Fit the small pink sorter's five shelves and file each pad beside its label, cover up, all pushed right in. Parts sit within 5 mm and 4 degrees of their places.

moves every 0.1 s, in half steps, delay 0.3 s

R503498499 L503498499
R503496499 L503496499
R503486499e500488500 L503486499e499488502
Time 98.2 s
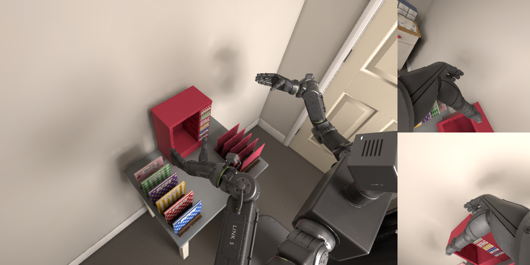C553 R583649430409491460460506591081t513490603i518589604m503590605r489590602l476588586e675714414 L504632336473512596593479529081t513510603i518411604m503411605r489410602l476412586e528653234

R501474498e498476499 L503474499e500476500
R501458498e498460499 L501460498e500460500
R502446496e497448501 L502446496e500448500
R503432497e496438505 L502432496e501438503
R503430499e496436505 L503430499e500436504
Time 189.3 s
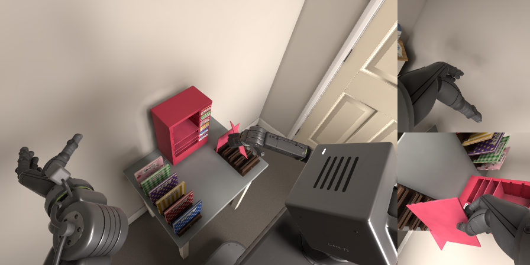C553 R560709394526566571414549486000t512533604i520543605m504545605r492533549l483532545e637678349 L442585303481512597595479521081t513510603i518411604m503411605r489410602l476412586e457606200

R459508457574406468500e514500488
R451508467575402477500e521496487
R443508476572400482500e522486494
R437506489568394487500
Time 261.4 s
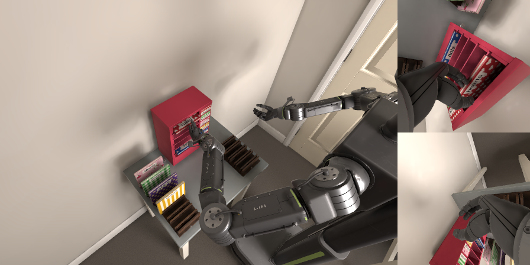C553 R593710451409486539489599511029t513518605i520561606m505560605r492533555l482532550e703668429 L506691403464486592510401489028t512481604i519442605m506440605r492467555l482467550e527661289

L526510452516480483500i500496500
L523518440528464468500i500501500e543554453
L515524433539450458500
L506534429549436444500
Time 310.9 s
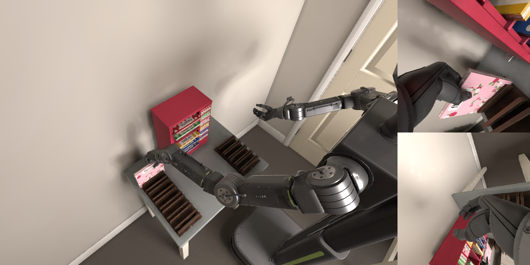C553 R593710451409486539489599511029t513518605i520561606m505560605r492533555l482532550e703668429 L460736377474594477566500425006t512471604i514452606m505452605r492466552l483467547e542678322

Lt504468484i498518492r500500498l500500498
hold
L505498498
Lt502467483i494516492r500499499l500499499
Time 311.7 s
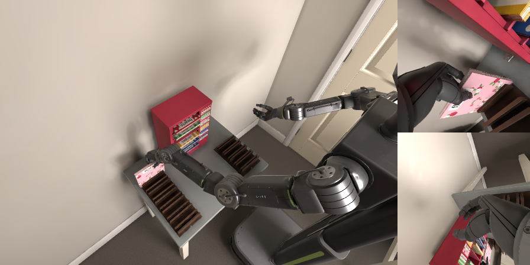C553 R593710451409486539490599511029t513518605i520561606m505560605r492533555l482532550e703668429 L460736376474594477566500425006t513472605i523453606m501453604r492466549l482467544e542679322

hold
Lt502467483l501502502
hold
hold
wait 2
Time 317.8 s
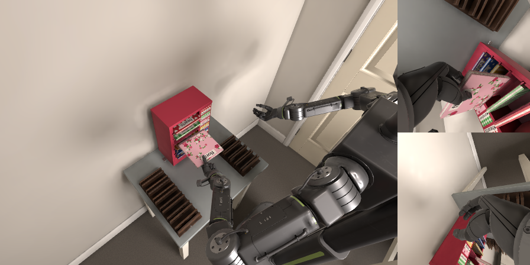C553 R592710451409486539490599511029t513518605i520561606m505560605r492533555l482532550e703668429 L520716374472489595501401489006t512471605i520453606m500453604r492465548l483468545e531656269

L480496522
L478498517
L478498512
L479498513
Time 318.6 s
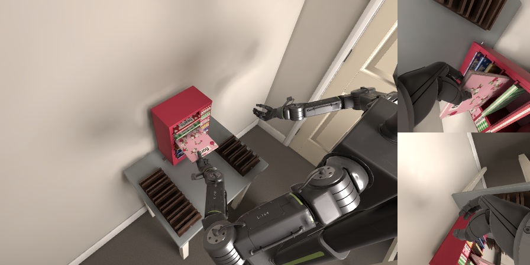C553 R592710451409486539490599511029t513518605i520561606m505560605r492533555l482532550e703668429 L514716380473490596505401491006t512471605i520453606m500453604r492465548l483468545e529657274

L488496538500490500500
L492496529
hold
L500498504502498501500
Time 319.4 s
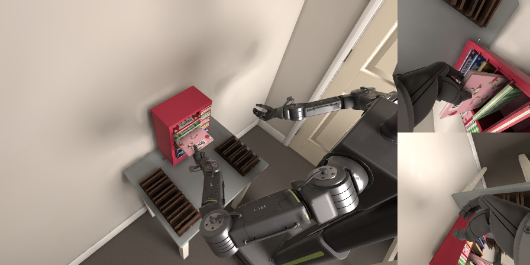C553 R592710451409486539490599511029t513518605i520561606m505560605r492533555l482532550e703668429 L510716388466490594505400492006t512471605i520453606m500453604r492465548l483468545e528659282

L486498518500498500500
L474498532
L465502542502498501500
L459504548502498501500
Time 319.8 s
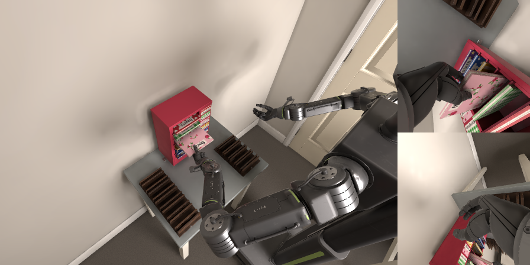C553 R593710451409486539490599511029t513518605i520561606m505560605r492533555l482532550e703668429 L509716388466490594505401491006t512471605i520453606m500453604r492465548l483468545e528659282

L459508548
L464508541
L473510530
L483508519
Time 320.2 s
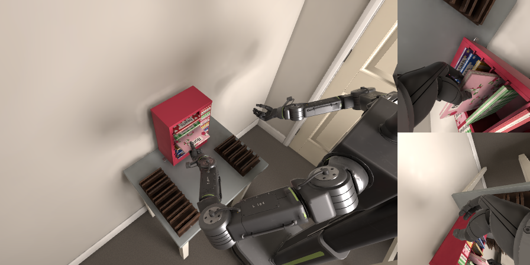C553 R592710451409486539490599511029t513518605i520561606m505560605r492533555l482532550e703668429 L504716394465490593505401491006t512471605i520453606m500453604r492465548l483468545e527660288

L490506509
hold
L500500500
hold
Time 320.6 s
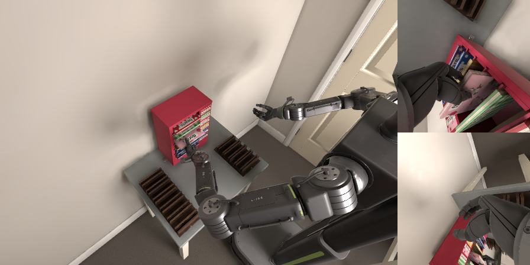C553 R592710451409486539490599511029t513518605i520561606m505560605r492533555l482532550e703668429 L499718400465490593505401491006t512471605i520453606m500453604r492465548l483468545e527661294

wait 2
L501498498500500500500t502474489i497514495m503510495
L500498500t500491497i499505498m501504498
Lt500501500i500499500m500499500
Lt500501500m499499500
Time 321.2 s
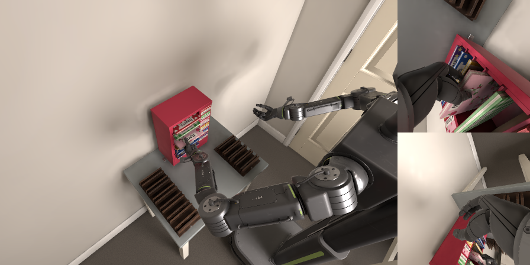C553 R593710451409486539490599511029t513518605i520561606m505560605r492533555l482532550e703668429 L498719400465490593505401491006t512471605i520453606m500453604r492465548l483468545e527662295

Lt500501500i500498500m499498500
L503498499t500502500i500498500m499498500
L511500494t500505499i500493499m500494500r500500501l500500501
L521500487501500503500t500509499i500488499m502487500r500502503
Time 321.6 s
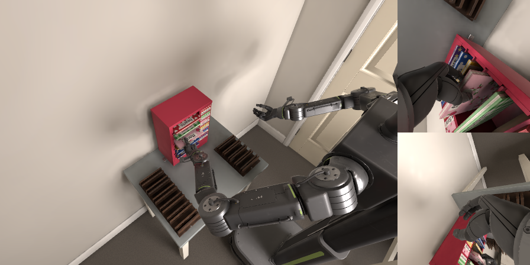C553 R593710451409486539489599511029t513518605i520561606m505560605r492533555l482532550e703668429 L498719400465490593505401491011t512474605i520450606m500451605r492465548l483468545e527662296

L539500479503498503500t500507500i500491500m503489501r500501505l500499503
L554496475504498506500m504495501
L559488477504498506500m504500500r500500502l500500502
L559480483504498506500r500500502l500500501
L545474490504498506500t501499500l500500501
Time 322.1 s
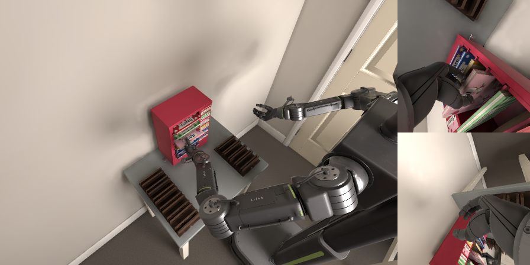C553 R593710451409486539489599511029t513518605i520561606m505560605r492533555l482532550e703668429 L501719399465489593506401491028t512481604i520440605m501440605r492466550l482468546e527663294

L529472497
L507476509r500500502l500500501
L490482520
L477488529
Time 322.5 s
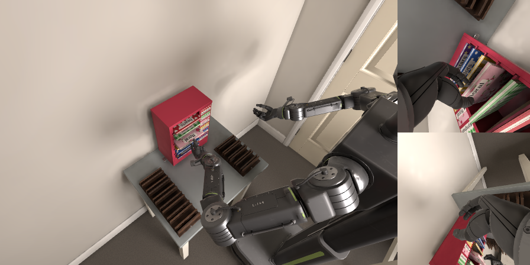C553 R593710451409486539489599511029t513518605i520561606m505560605r492533555l482532550e703668429 L509717396464487592509401489030t512482605i520439606m505440605r492466553l482468549e529664289

L471494533
L472496532i499501499
L479498526
L487498516
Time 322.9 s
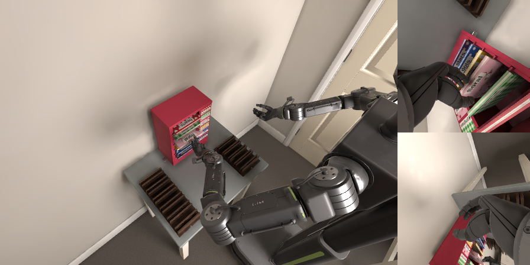C553 R593710451409486539489599511029t513518605i520561606m505560605r492533555l482532550e703668429 L509714399464486592510401489029t513481605i520439606m505440605r492466555l482468550e528663291

hold
hold
L497498503
Li501498501
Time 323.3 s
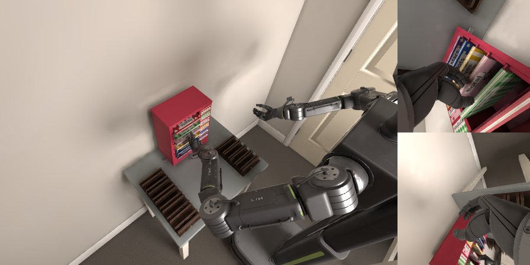C553 R593710451409486539489599511029t513518605i520561606m505560605r492533555l482532550e703668429 L505714403464486592510401489028t513481605i519441605m505440605r492466555l482468550e528663295

Li502498501
Li502497501
hold
L497496501t500503499i502493501m500497500
L505496493t500505499i502490501m500495500
L515496480t500505500i502489501
L530500463i502489501
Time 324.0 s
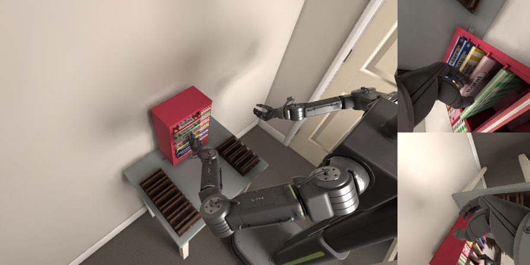C553 R593710451409486539489599511029t513518605i520561606m505560605r492533555l482532550e703668429 L505714403464486592510401489028t513481605i519442605m505440605r492466555l482468550e528663295

L546500446i500496500
L561498430i499503500
L569496422
L569498422i499504500
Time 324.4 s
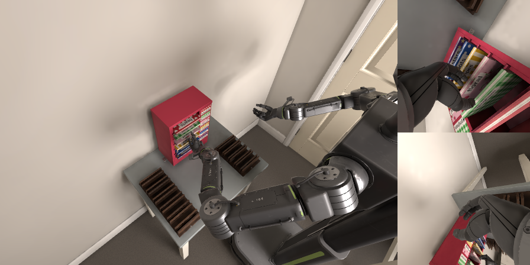C553 R592710451409486539490599511029t513518605i520561606m505560605r492533555l482532550e703668429 L507713401464486592510401489040t513486604i521431606m505435605r492466555l482468550e528663293

L564498429
L555500440
L544498451
L532500464
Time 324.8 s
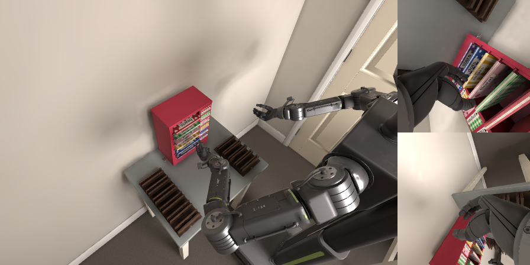C553 R593710451409486539489599511029t513518605i520561606m505560605r492533555l482532550e703668429 L517713390464486592510401489040t513487605i520434606m505435605r492466555l482468550e529662283

L523498475
hold
hold
L503500497
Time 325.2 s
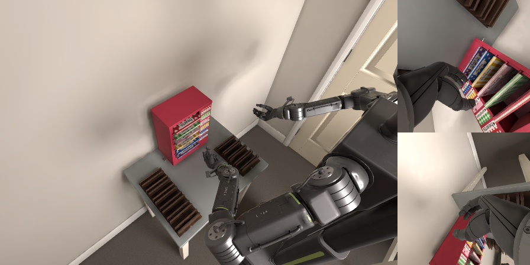C553 R593710451409486539489599511029t513518605i520561606m505560605r492533555l482532550e703668429 L524713382464486592510401489039t513487605i520435606m505435605r492466555l482468550e531662277

hold
hold
hold
hold
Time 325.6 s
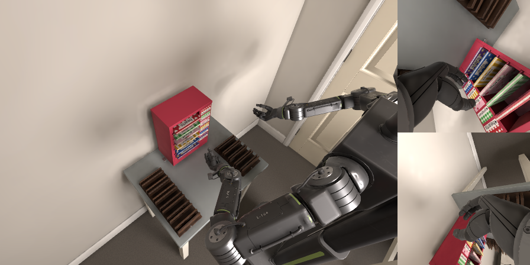C553 R593710451409486539489599511029t513518605i520561606m505560605r492533555l482532550e703668429 L526713380464486592510401489039t513487605i520435606m505435605r492466555l482468550e531661275

hold
hold
hold
hold
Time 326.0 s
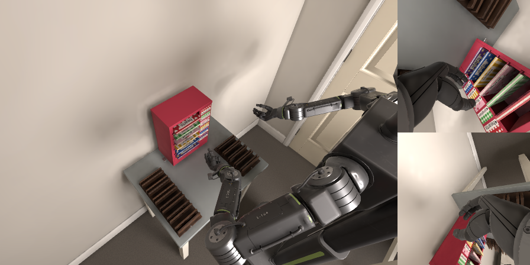C553 R593710451409486539489599511029t513518605i520561606m505560605r492533555l482532550e703668429 L526713380464486592510401489039t513487605i520435606m505435605r492466555l482468550e531661275

hold
hold
hold
hold
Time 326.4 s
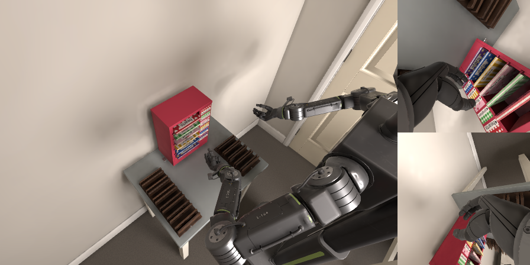C553 R593710451409486539489599511029t513518605i520561606m505560605r492533555l482532550e703668429 L526713380464486592510401489039t513487605i520435606m505435605r492466555l482468550e531661275

done
